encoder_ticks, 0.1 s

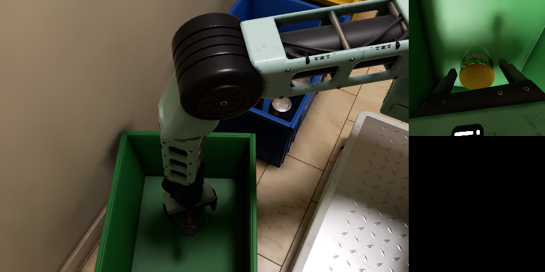R joints -39 83 -3 92 27 6 54, 589 148 77, 0 0 -100, 69 73 0, 96. Torso joints 203. Camera 369 382 987, 29 -42 -86, -87 -49 -5
1606,2989,2010,3090,2361,2120,2667,96,203

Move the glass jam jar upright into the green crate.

1601,2915,2005,3157,2361,2130,2666,96,203
